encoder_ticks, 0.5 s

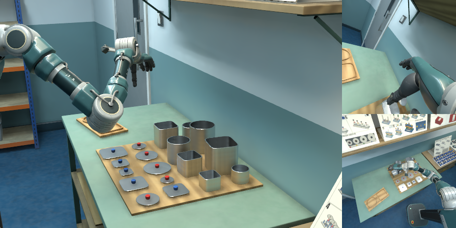R joints -19 46 45 119 49 -66 11, 438 -491 1125, 34 -5 -94, 90 -27 34, 96, tips 15 -12 123, 21 106 124, 4 106 125, -13 107 122, -28 104 102. Torso joints 826. Base. Camera -1220 -682 1510, 95 4 -32, 3 -100 -2
1829,2576,2561,3405,2611,1297,2178,96,15,-12,123,21,106,124,4,106,125,-13,107,122,-28,104,102,826,0,0,2048

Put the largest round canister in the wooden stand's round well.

1740,2466,2664,3398,2520,1279,2175,96,15,-12,123,21,106,124,4,106,125,-13,107,122,-28,104,102,826,0,0,2048
